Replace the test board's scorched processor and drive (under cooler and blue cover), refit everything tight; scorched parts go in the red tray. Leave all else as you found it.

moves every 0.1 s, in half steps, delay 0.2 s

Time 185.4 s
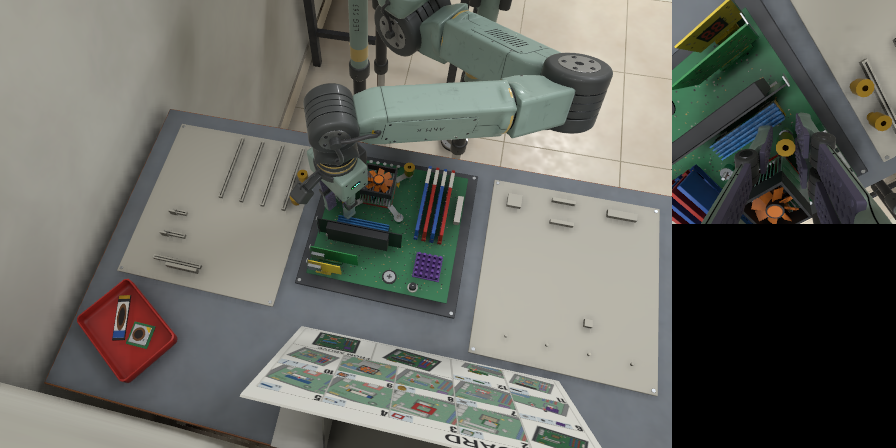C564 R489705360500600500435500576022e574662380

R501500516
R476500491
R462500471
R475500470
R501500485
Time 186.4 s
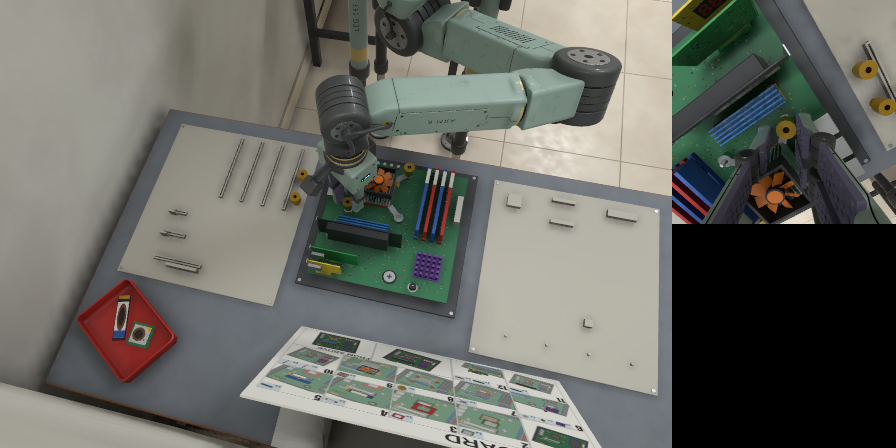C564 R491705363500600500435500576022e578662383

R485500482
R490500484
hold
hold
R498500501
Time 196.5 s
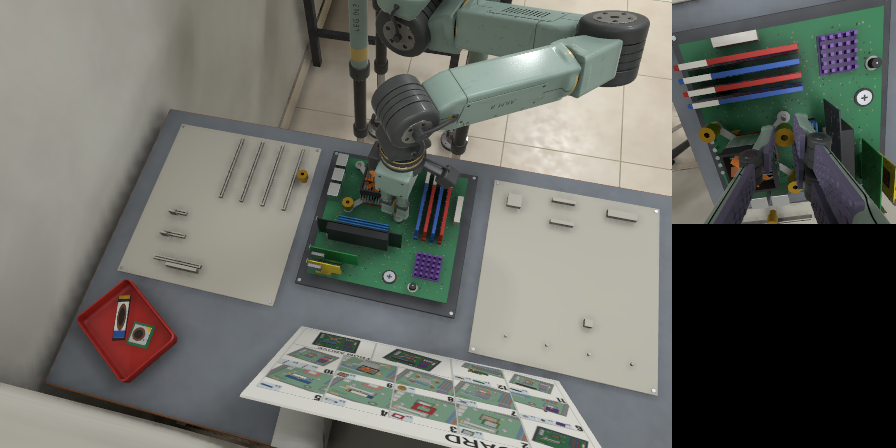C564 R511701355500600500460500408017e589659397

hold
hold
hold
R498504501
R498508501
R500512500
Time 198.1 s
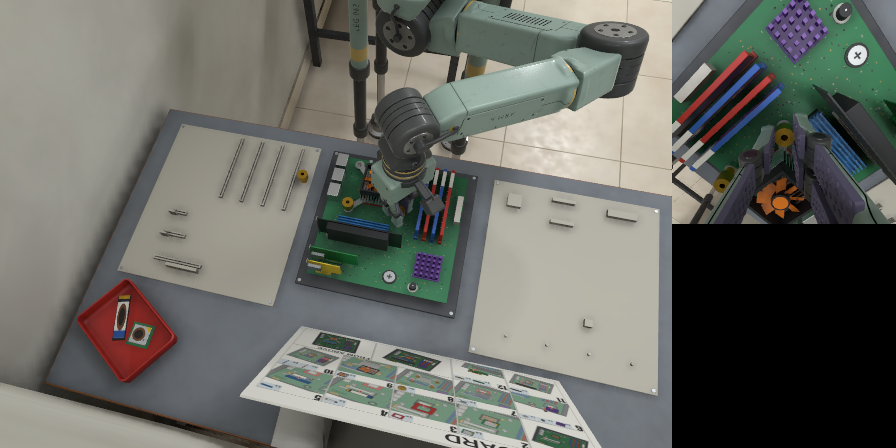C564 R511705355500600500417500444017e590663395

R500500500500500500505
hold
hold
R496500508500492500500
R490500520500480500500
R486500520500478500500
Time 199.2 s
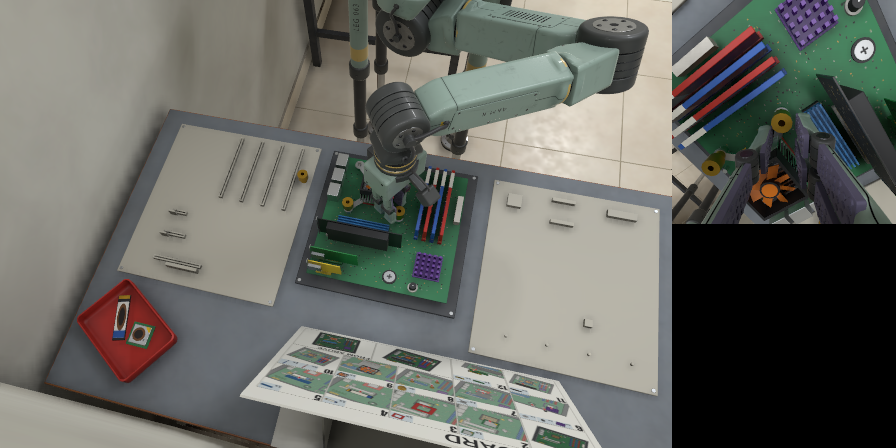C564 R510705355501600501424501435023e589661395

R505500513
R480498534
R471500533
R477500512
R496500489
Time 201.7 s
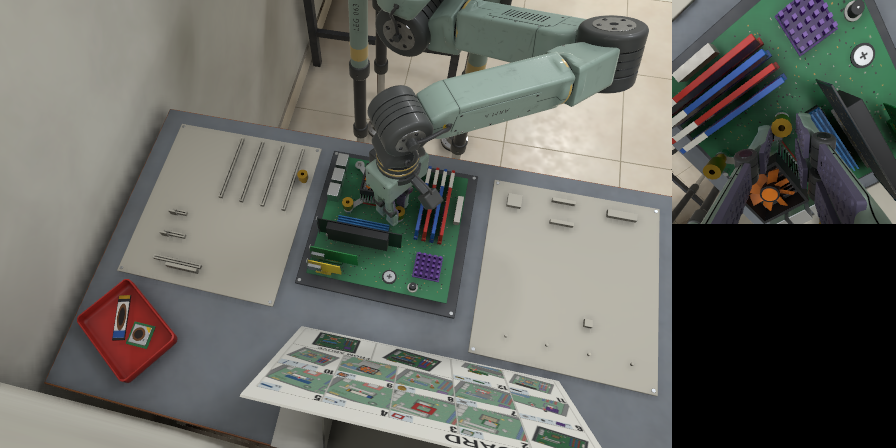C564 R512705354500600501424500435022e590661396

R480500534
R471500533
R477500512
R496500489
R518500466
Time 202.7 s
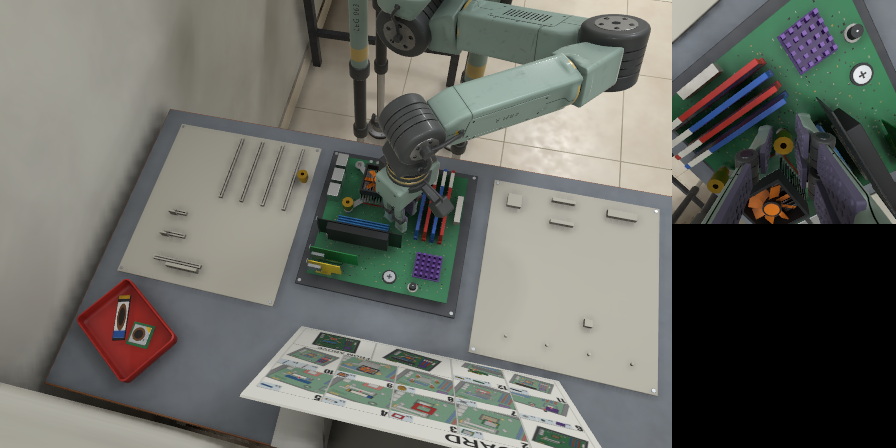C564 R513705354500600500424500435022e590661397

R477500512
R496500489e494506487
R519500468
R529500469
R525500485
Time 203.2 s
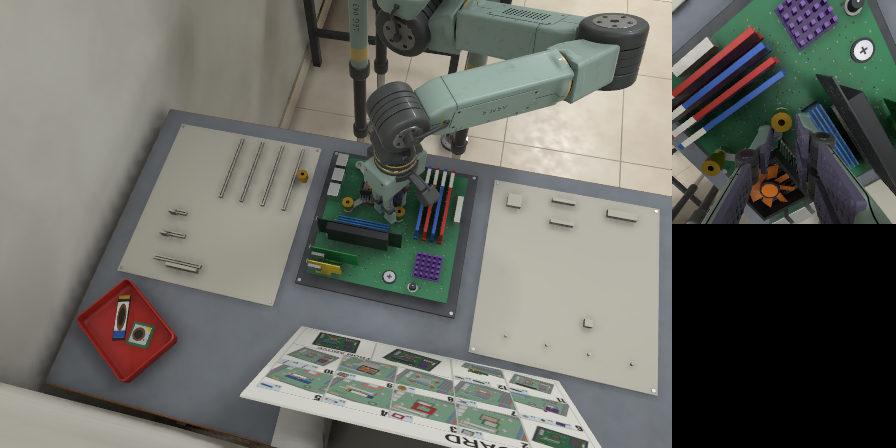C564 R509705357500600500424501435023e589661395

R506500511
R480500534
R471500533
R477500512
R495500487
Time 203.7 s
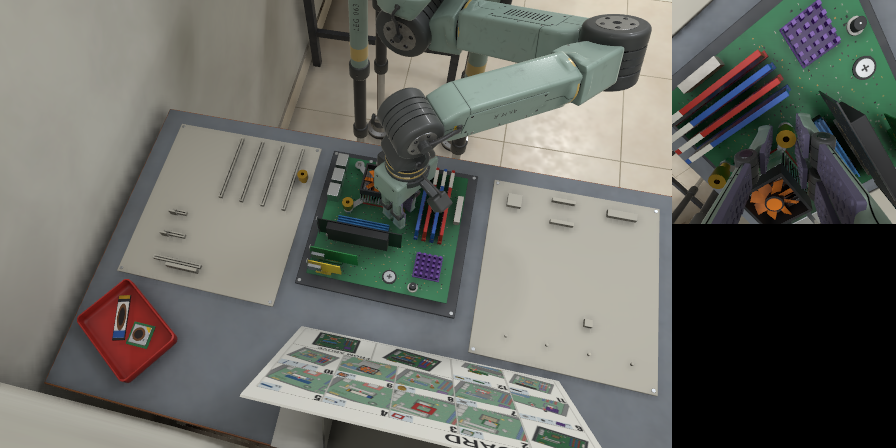C564 R510705357500600500424499435023e590660396

R518500466
R529500469
R523500486
R505500513
R480500534
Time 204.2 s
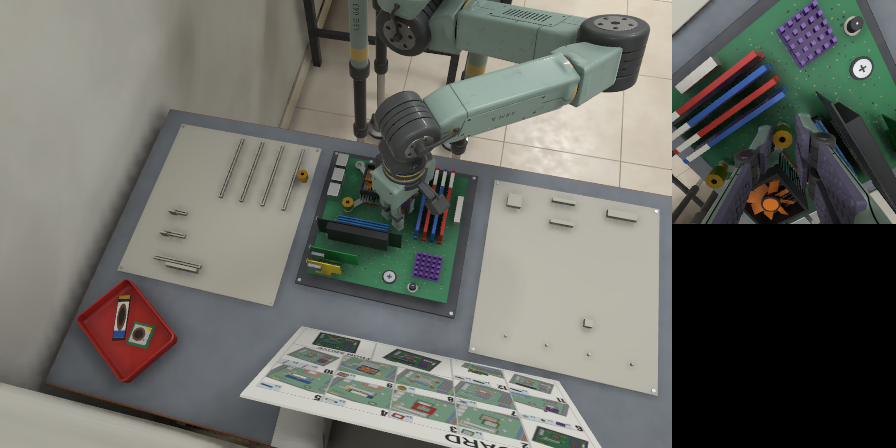C564 R513705353500600501424500435022e590661397

R471500533
R477500512
R496500489
R520500466
R529500469
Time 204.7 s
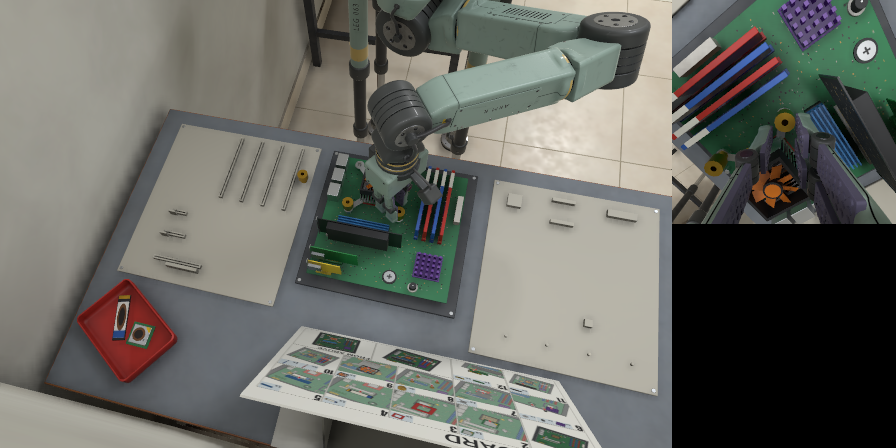C564 R508705358500600500424500435022e589659396

R523500486e511514509
R505500513
R480500534
R471500533
R477498512
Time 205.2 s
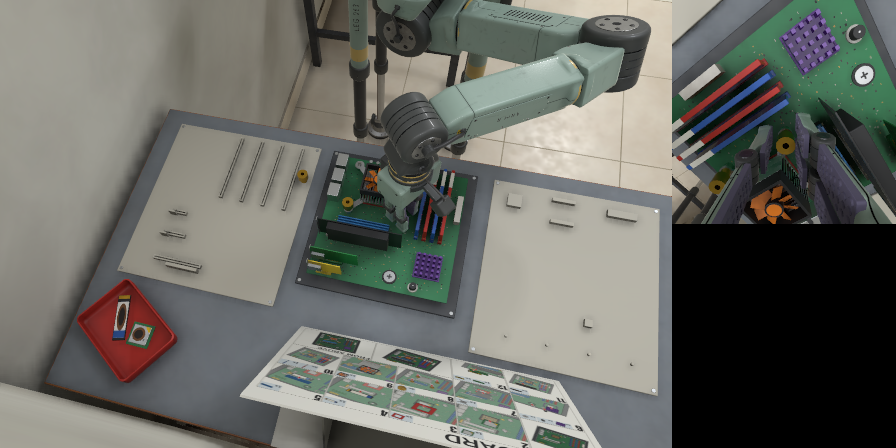C564 R511705356500600499424499434023e590661397

R494500494
R514500485
R520500485
hold
hold
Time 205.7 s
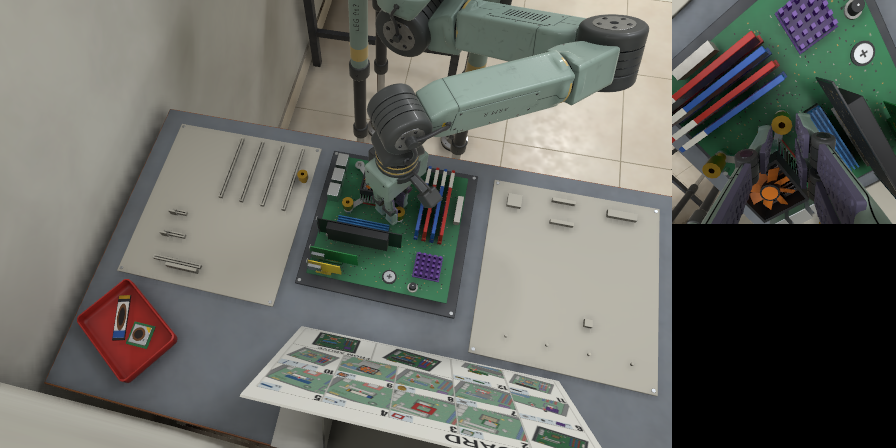C564 R510705356500600500424500435022e590660396

hold
hold
R494500515
R488500525
R486500513
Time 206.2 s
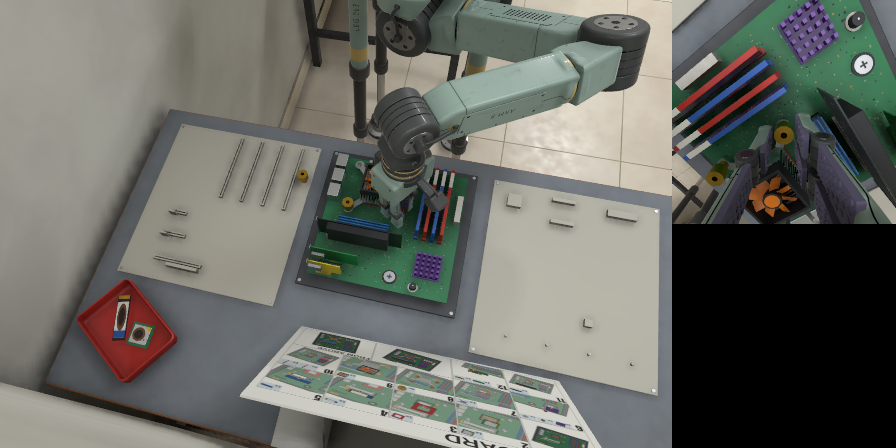C564 R510705357500600500424500435022e590660396

R489500498
R508500474
R528500463
R530500475
R516500499
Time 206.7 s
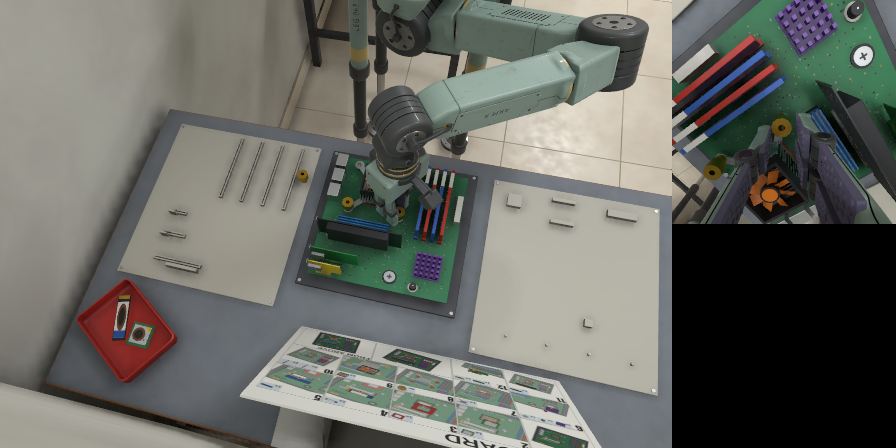C564 R512705354500600501424501435022e589660396

R492500526498500501500
R472500537
R472500524
R485500501
R509500476
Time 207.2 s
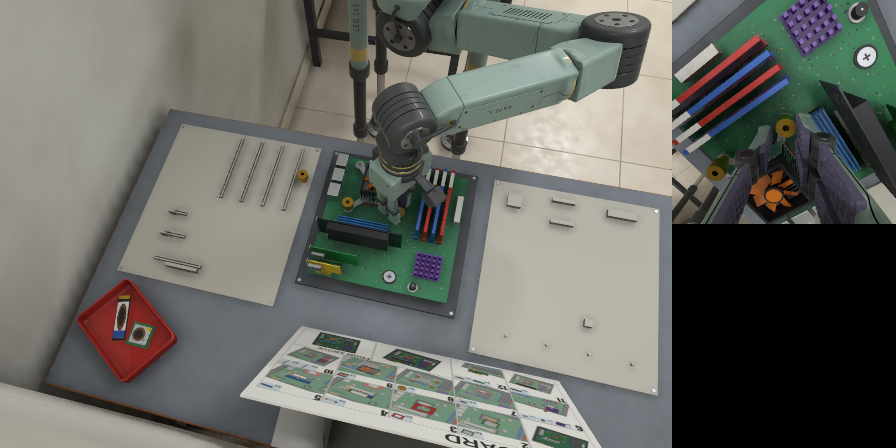C564 R508705358500600500424500435022e589659396

R528500465e506514500
R528500476e511514507
R515500499e510508509
R492498526
R472500537
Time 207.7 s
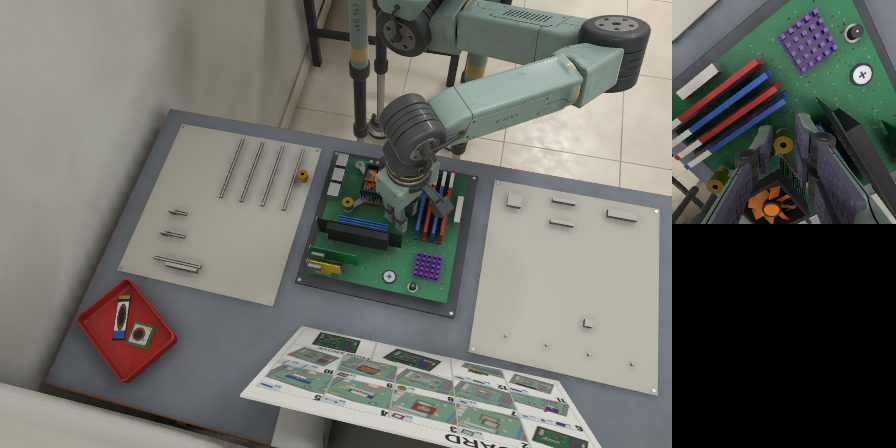C564 R513705354500600500424500434022e590662397

R474500524
R484500503
R504500486
R519500483500498500503
R519500487500490500500
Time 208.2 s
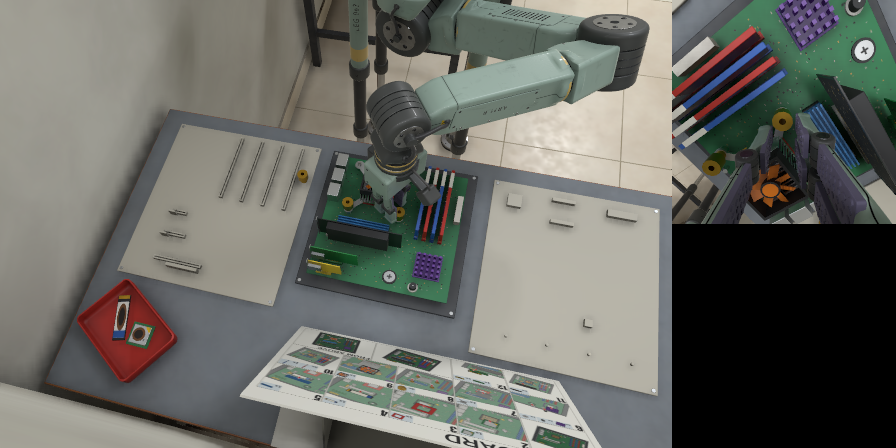C564 R509705357500600500424500435022e589660396

R506502494500478500503
R499504498500454500500
R500504500500438500484
R501502502500458500500
hold
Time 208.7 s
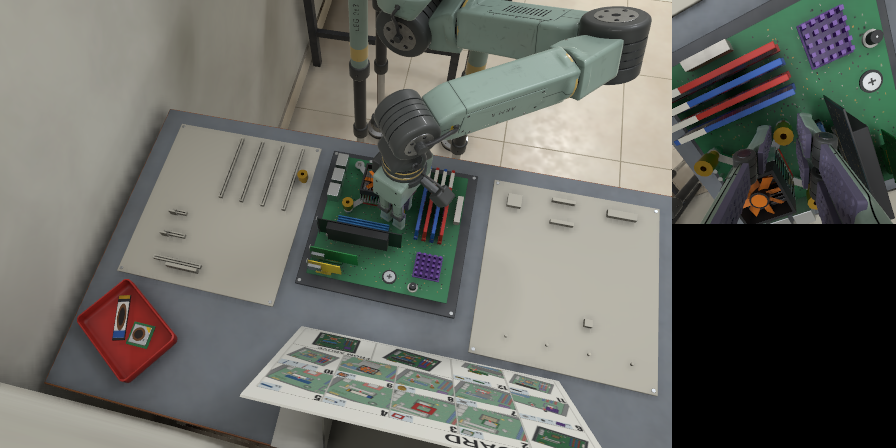C564 R511705355500600500448500414022e589656398

R500500500500502500500
R500500500500512500500
R500500500500542500500
R500500500500574500500e504540482
R500500500500586500500
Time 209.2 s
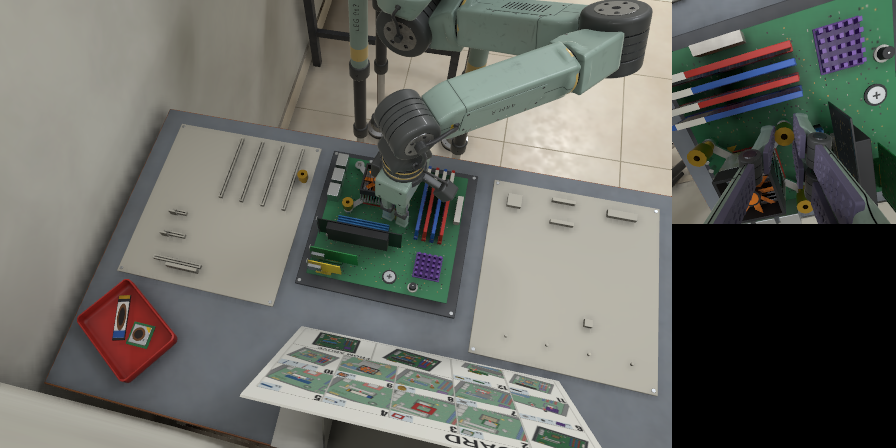C564 R511705355500600500441500419017e590657398

R500500500500580500500e501522489
R500500500500560500500e501494504
R500500500500538500500
R500500500500522500500
hold
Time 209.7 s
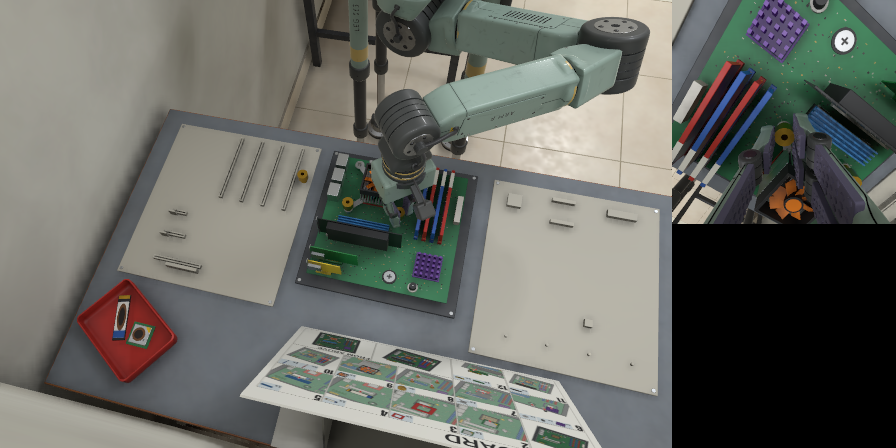C564 R511706355500600500405500469017e590662396

hold
R500500500500500500510
R500500500500500500508
hold
hold
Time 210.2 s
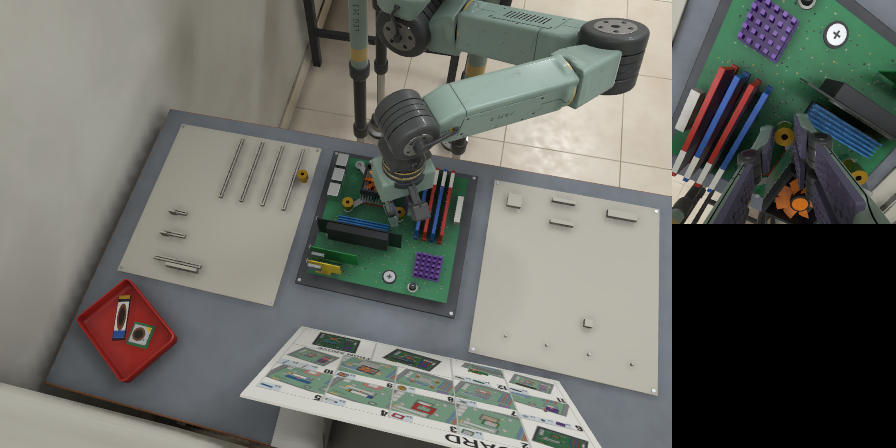C564 R511706355500600500404500470025e590662396

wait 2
R500482500
R496462501
R480442511500494500500
R463434521500488500500
R438460534500480500500
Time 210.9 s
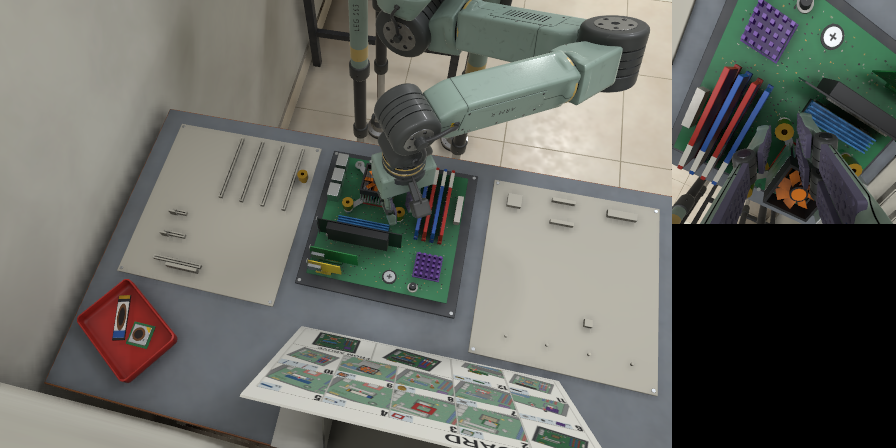C564 R510700356500600500405500470025e588658396

R418500545500474500500
R413528549500470500500e455492456
R412536551501470502500e450506445
R411540549501472502500e441514440
R415538548500472500500e433524434
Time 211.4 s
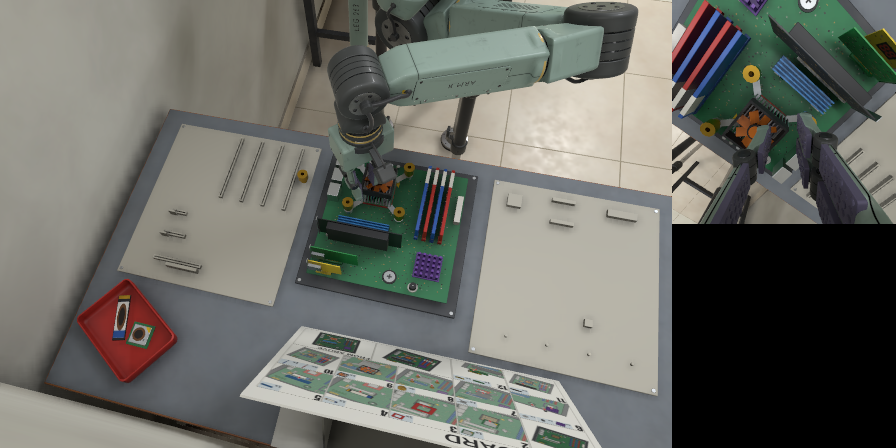C564 R491696367500600500414500449025e576650387

R419538547501472502500e431524439
R431532538501476502500e440502461
R450522528501484502500
R470514517501490502500
R486506509
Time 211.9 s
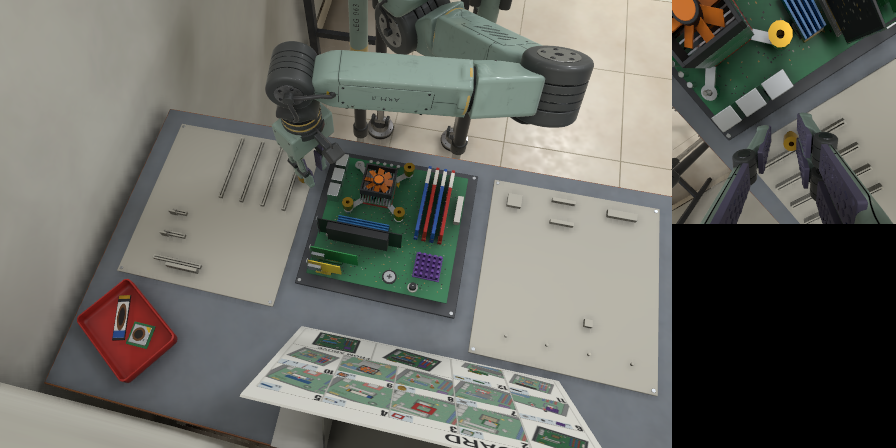C564 R469706379501600500429500430025e559652374

hold
hold
R501500497500500500500
R499502498
R499512498
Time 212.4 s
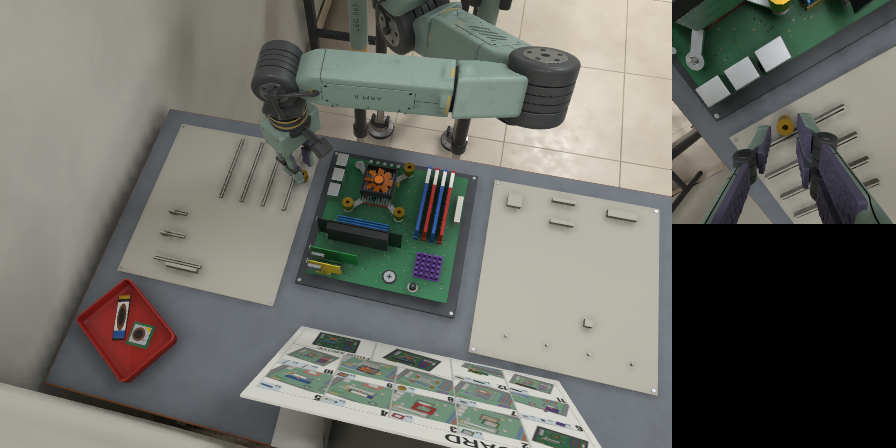C564 R467707380500600500431500428025e557651374

R502522499
R502524499
R500520500
R500512500
R500506500
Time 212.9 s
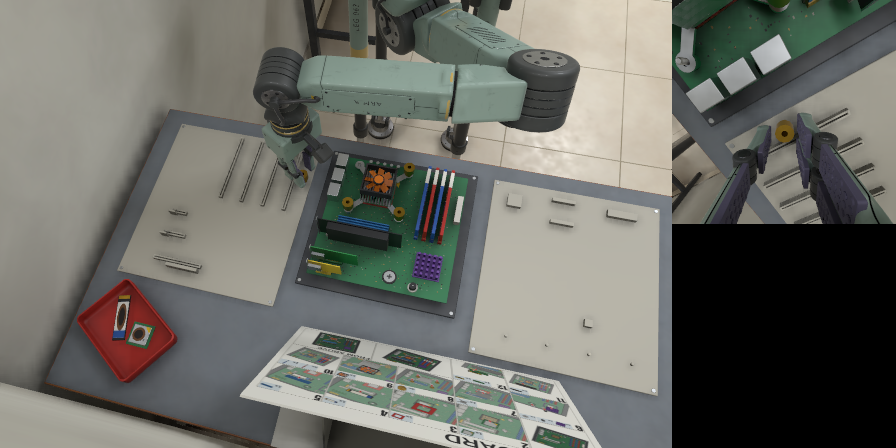C564 R467712380500600500431500428025e558653373

hold
hold
R500500500500500500475
hold
hold
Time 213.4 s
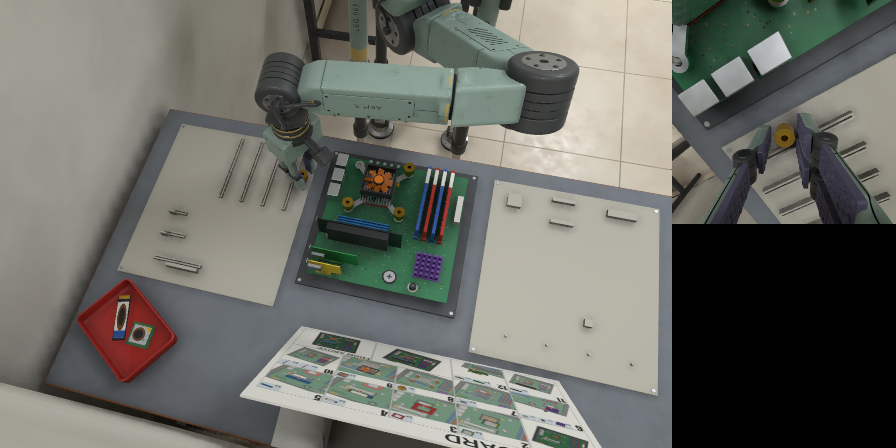C564 R467713380500600500431500428024e558653373

hold
hold
hold
hold
hold
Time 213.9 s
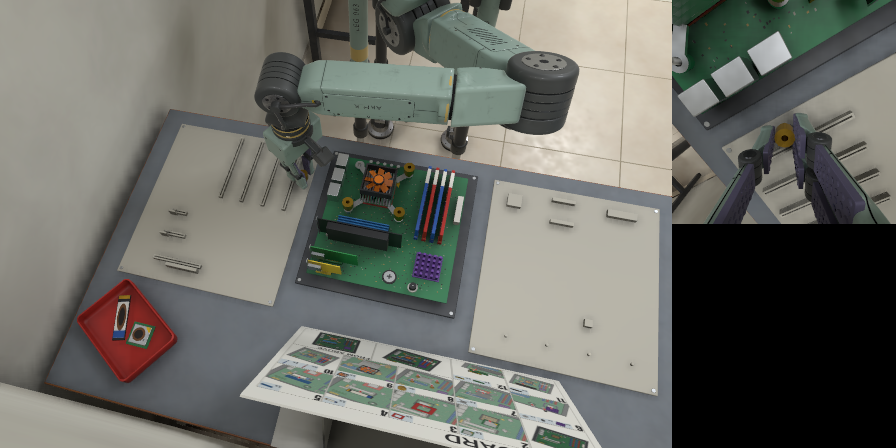C564 R467713380500600500431500428017e558653373

hold
hold
R500482500
R504462501
R528448503
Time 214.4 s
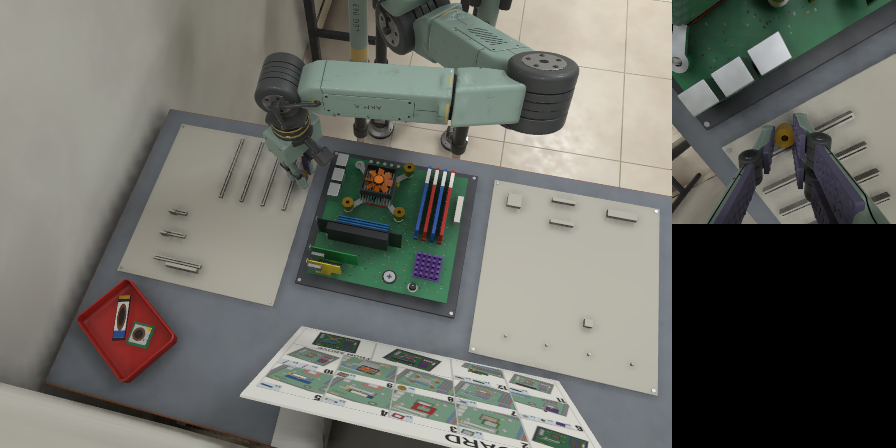C564 R467713380500600500431500428017e558653374

R557446506e553498531
R584456509e576512542
R597470511e587522551
R591488511e579528551
R578502511e566530545
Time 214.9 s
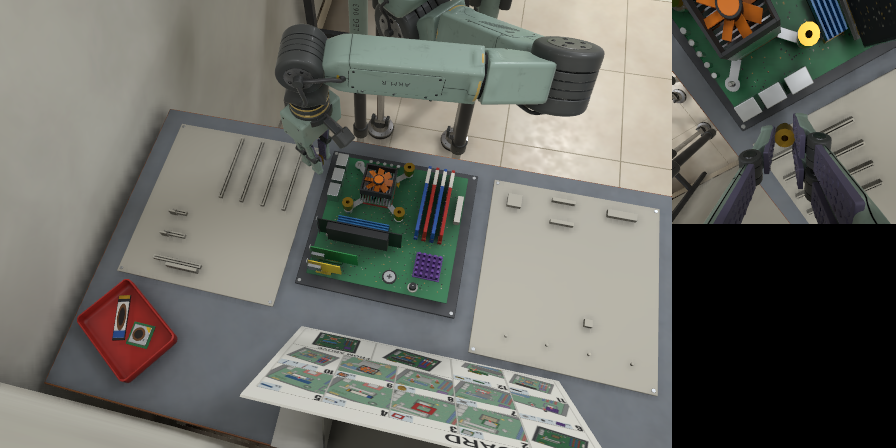C564 R481700381499600499431499428017e574654383

R544516506e537524523
R515524501
R500518500
hold
hold
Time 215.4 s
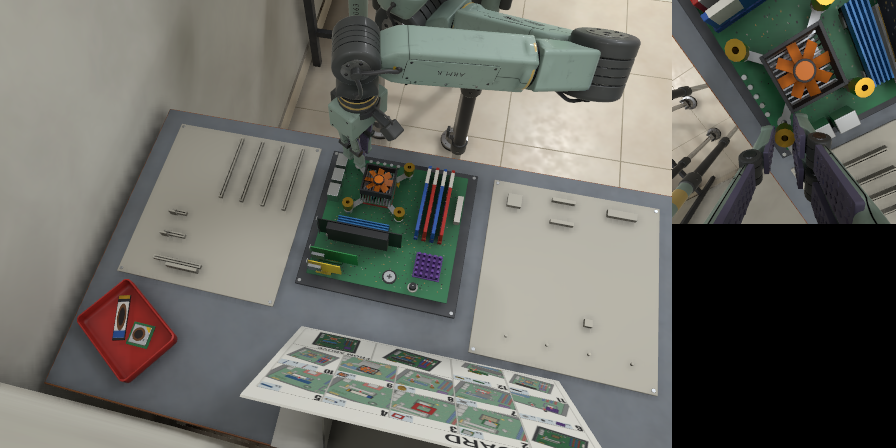C564 R494702383500600500431500428017e583659389

R500500500
R500502500
R500506500
R500510500
R500512500
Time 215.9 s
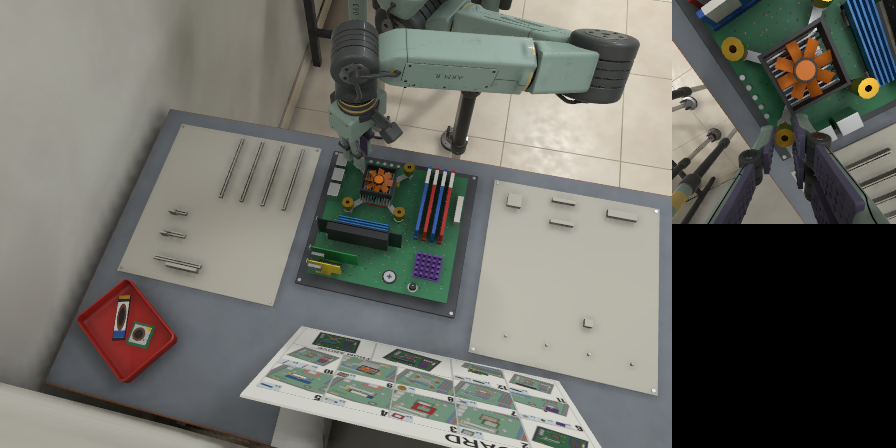C564 R494703383500600500431500428017e583659389

R500512500500504500500
R500508500500528500500
R499504498500552500500e499514492
R499502498500570500500e498510494
R499502498500574500500e501510496
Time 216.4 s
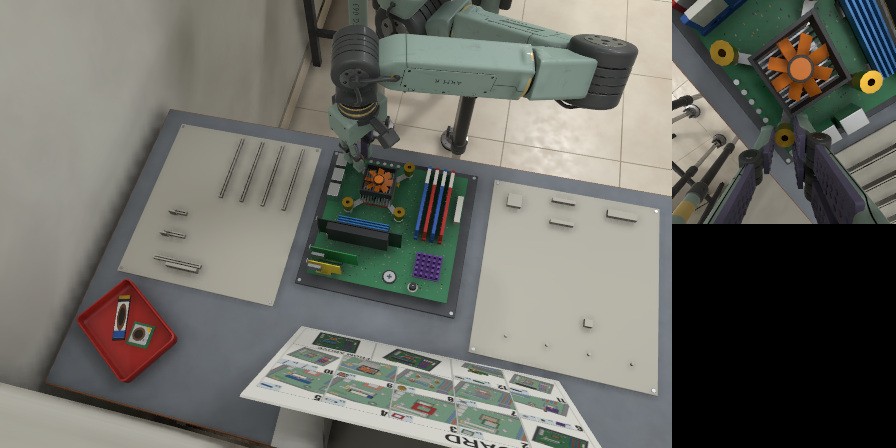C564 R494705383500600500417500444017e583662388

R499502498500550500500
R500502500500518500500
hold
hold
R500502500500500500510
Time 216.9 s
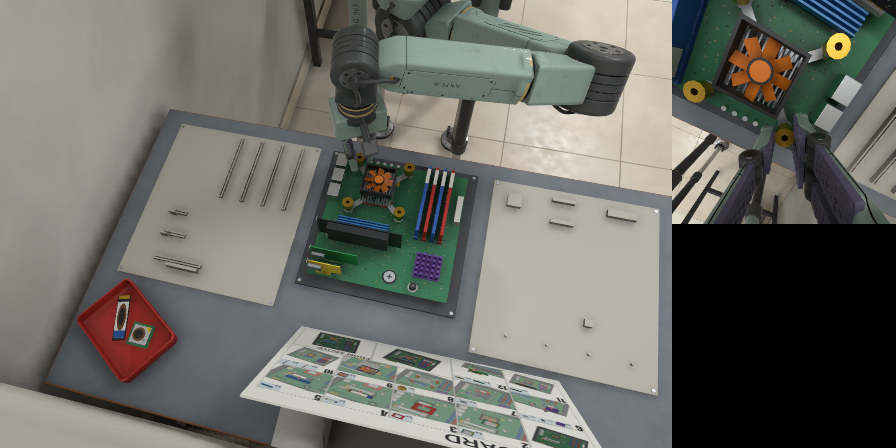C564 R494705383500600500403500476017e583663387

R500502500500500500505
hold
hold
R501500502500498500500
R498498513500486500500
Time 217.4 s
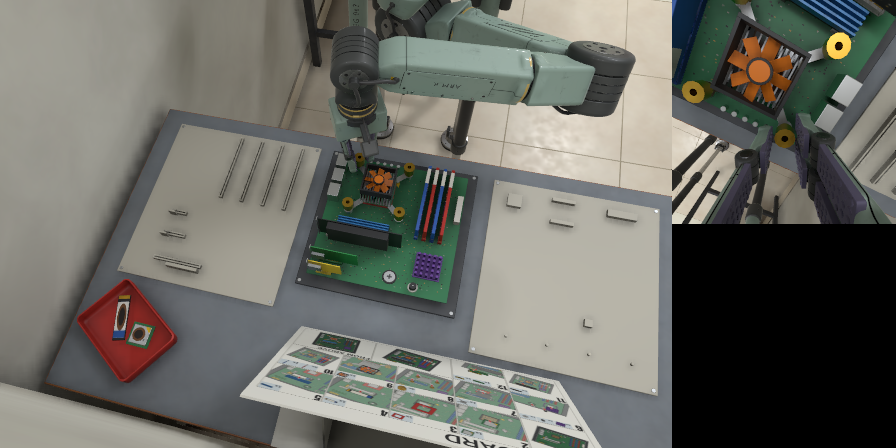C564 R494705383500600500403500476022e583664387

R496498525500476500500
R489498518500482500500
R489500498
R500500470
R514500455
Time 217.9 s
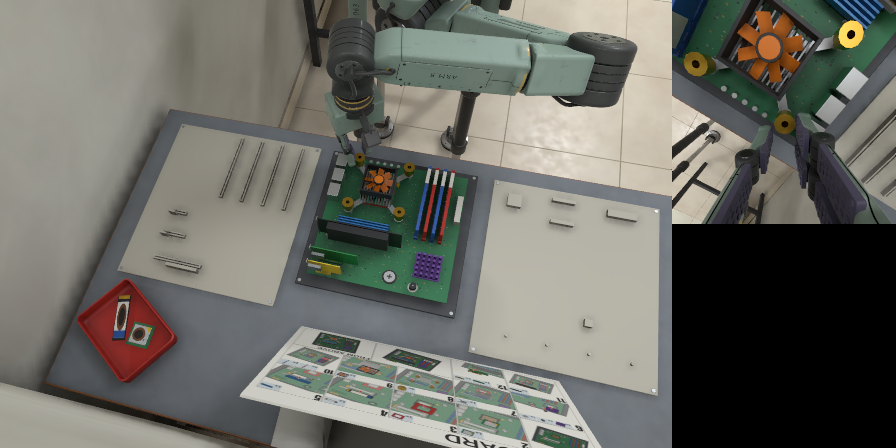C564 R493705385500600500407501464023e582660388

R518500466
R514500493
R501500527498500501500
R486500547
R482500534
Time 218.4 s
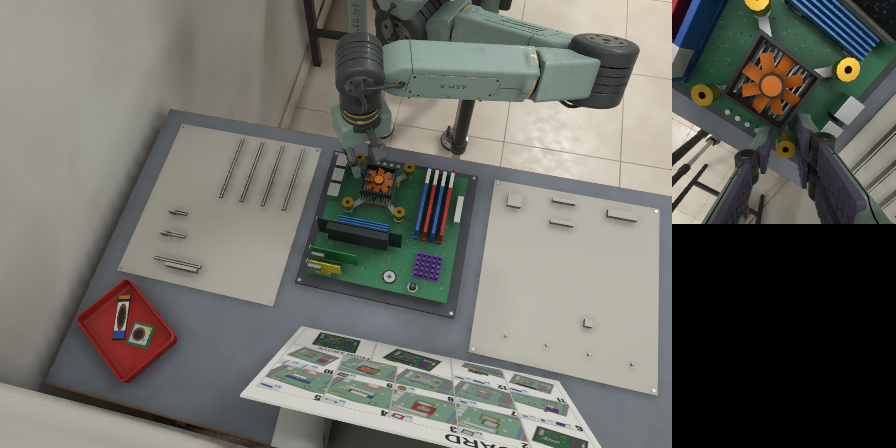C564 R495705384499600500407499464023e584661389

R487500505
R499500473
R514500455
R518500466
R514500493
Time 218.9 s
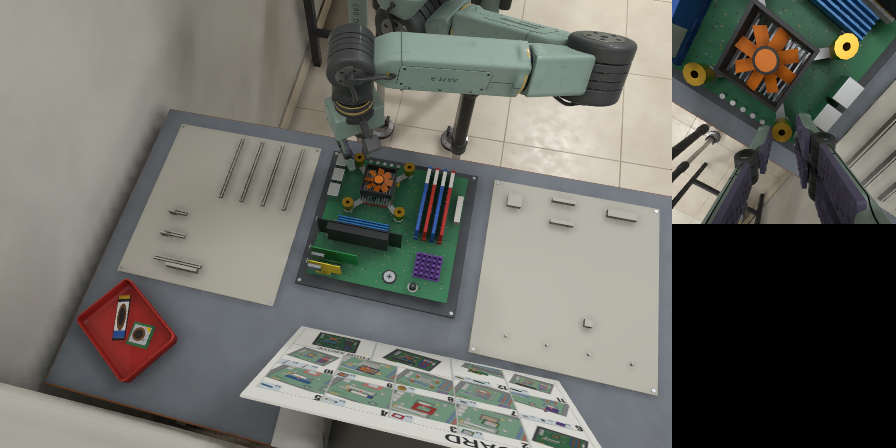C564 R494705382500600500407500464023e583660388

R501500527
R486500545
R483500536
R486500507
R499500473
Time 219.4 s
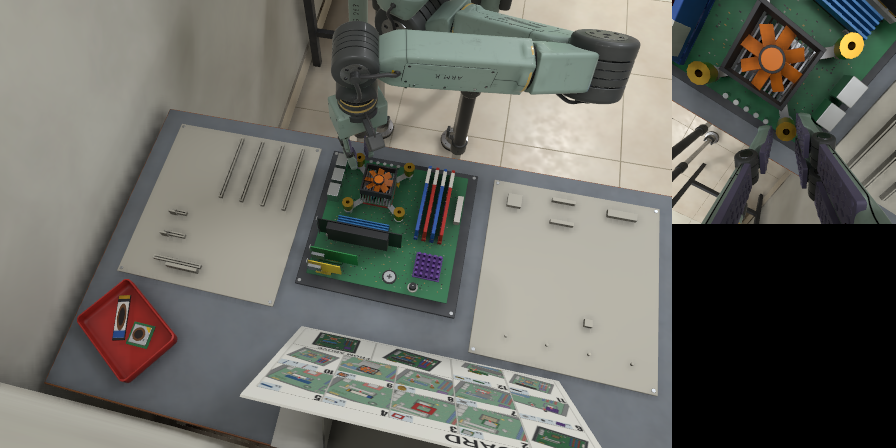C564 R493705386500600499407500464022e583659389

R514500453
R517500464
R515500495
R501498527e503500503
R486500547e492492494
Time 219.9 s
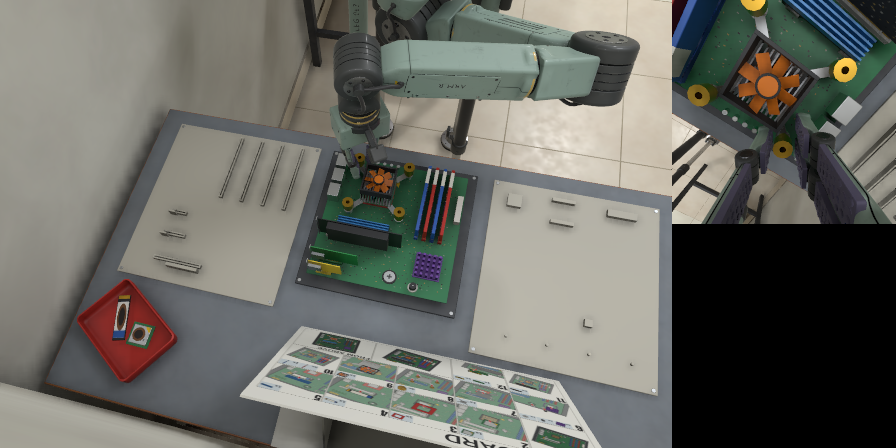C564 R496705380500600500407500464023e584661390

R484500533
R486500507
R499500473
R514500455
R518500466
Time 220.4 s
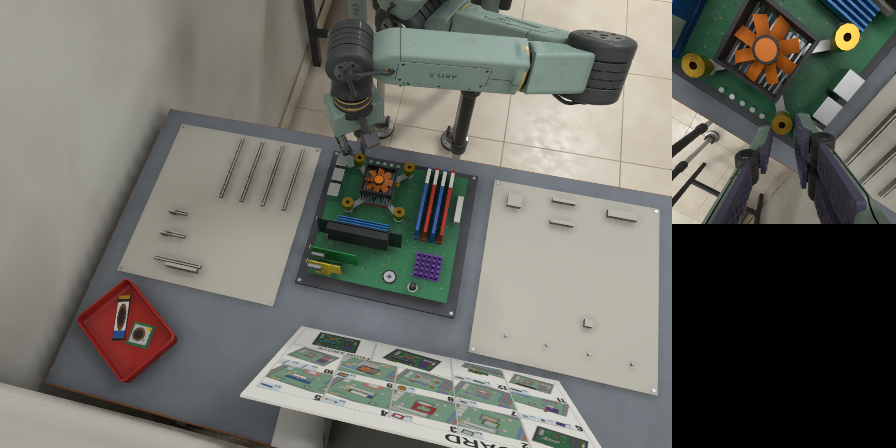C564 R493705384500600500407500464023e582659388

R515500495
R501500527
R488500544
R484500533
R486500507
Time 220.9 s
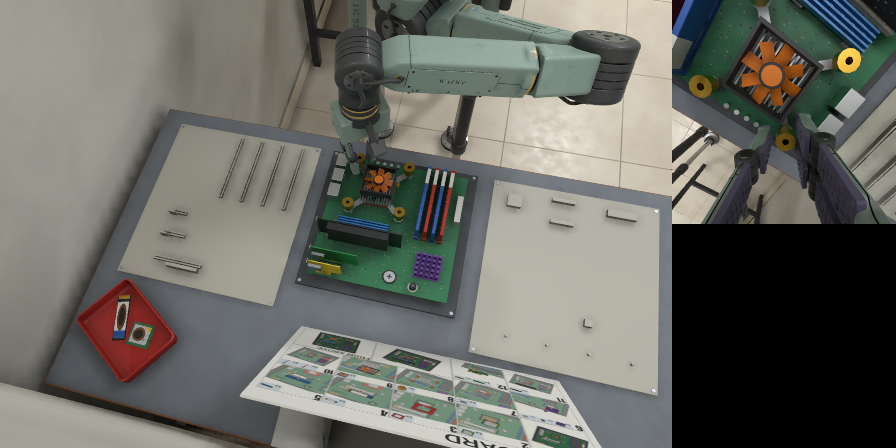C564 R494705385499600499407499464023e584660390

R498500475
R514500455
R518500466
R514500493
R501500527
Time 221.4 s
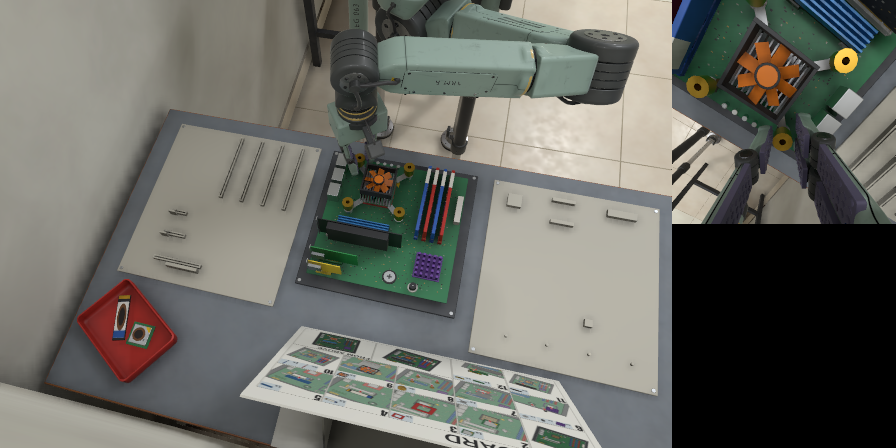C564 R496705380500600500407500464022e584660389

R488500544e492490496
R484500533e483490487
R486500507
R500500475
R514500455
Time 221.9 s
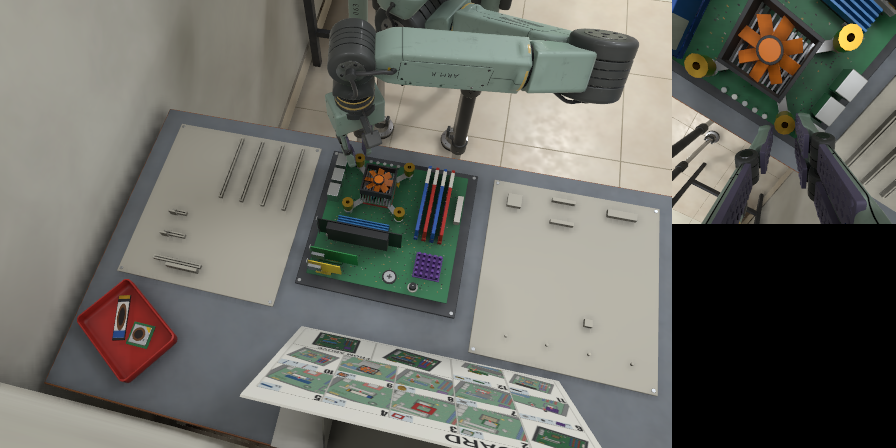C564 R493705386500600500407500464022e582659388

R518500466
R515500495
R501500527
R486500545
R482500534
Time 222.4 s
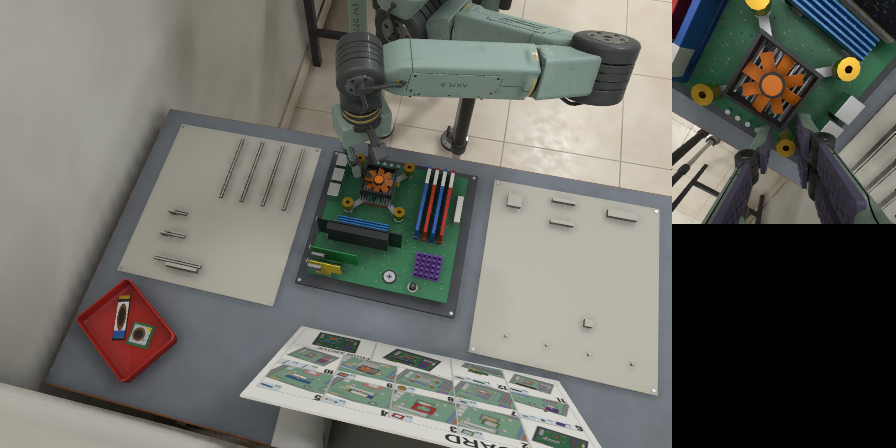C564 R495705382499600500407499464023e584660390

R485500505
R499500473
R514500455
R520500466
R514500493
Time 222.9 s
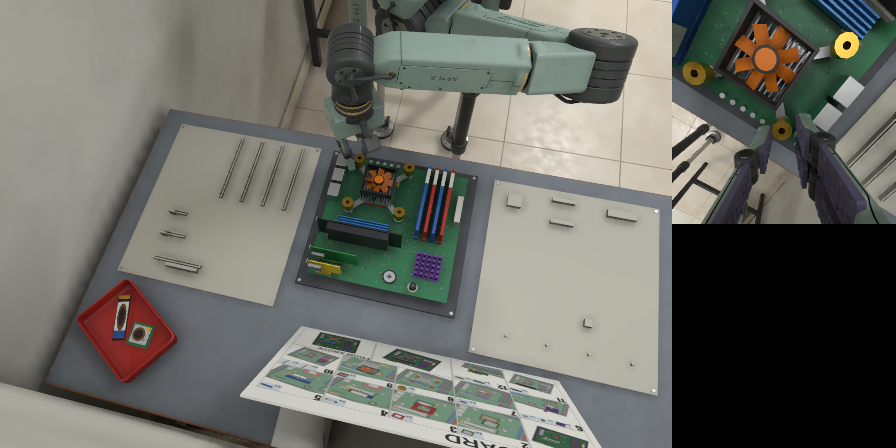C564 R494705382500600501407501464023e583659389

R501500527
R486500547e490490495
R484500533
R485500505
R499500473
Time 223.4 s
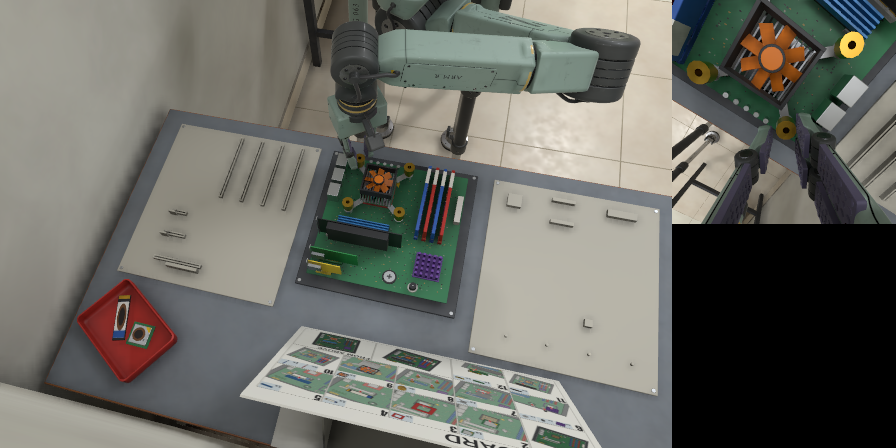C564 R493705386500600500407500464022e583659389

R514500455
R518500466
R514500493
R501498527
R488498544
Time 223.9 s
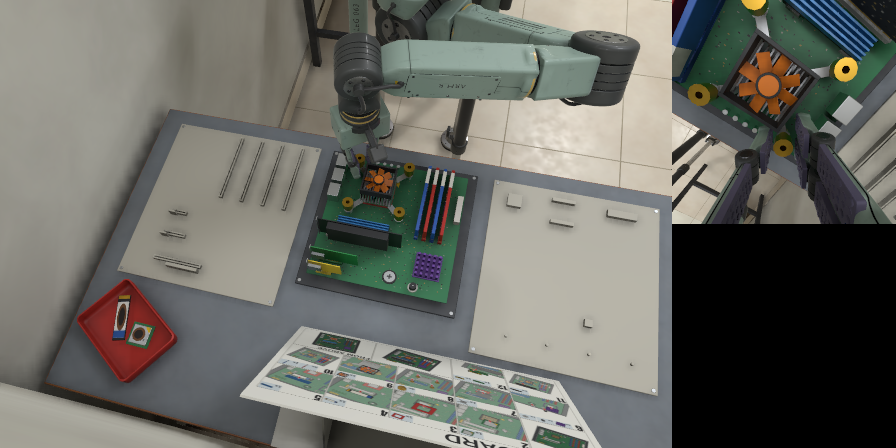C564 R496705380500600500407500464022e584661390

R484500533
R484500510
R498500488
R512500479
R511500483
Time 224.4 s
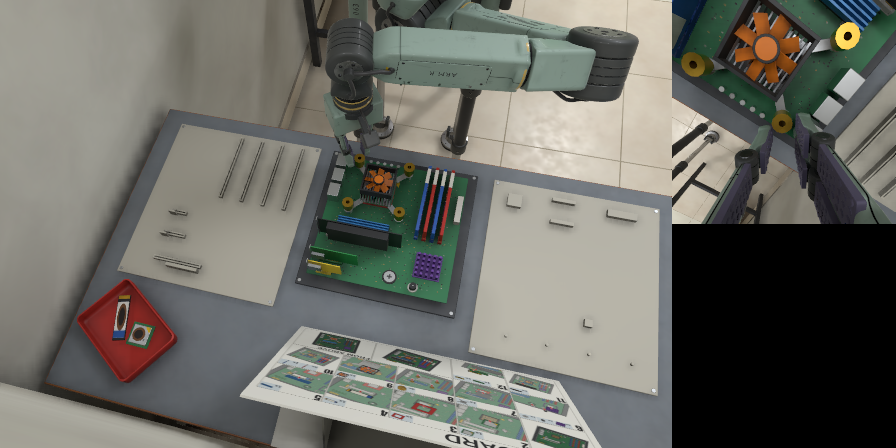C564 R493705385500600500407500464022e582658389

R504500494
hold
hold
R498500513
R496500525
R491500516
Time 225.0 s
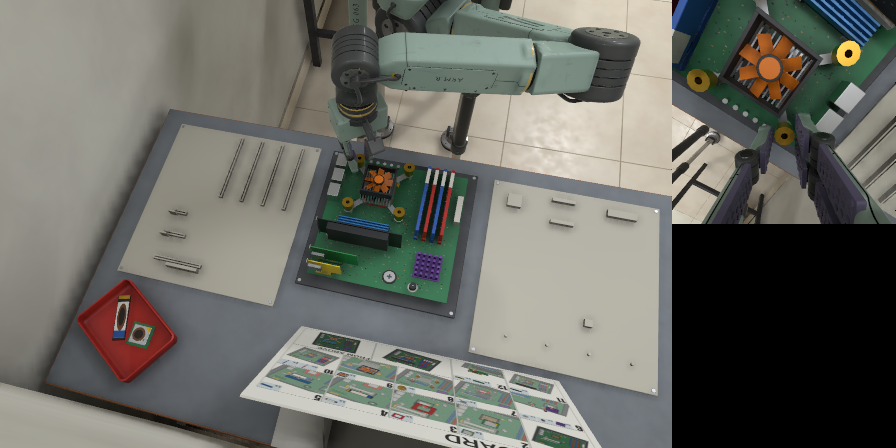C564 R494705383500600500407500464022e583659390

R487500500e487500487
R499500473
R514500455
R520500466
R514500493
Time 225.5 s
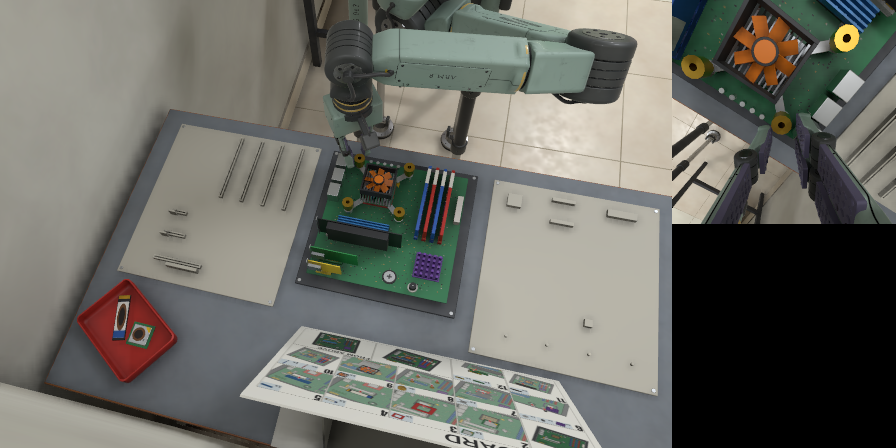C564 R494705382500600501407501464023e583660389

R501500527
R486500547
R482500534
R486500509
R498500488
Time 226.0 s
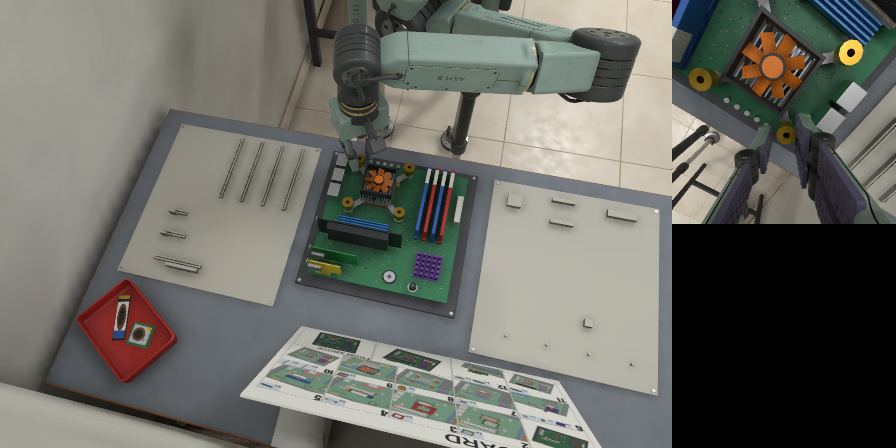C564 R494705386500600499407499464022e583658389

R512500479500498500500
R511502483500490500500
R504502494500478500500
R499502498500454500500e505478515
R500504500500440500487
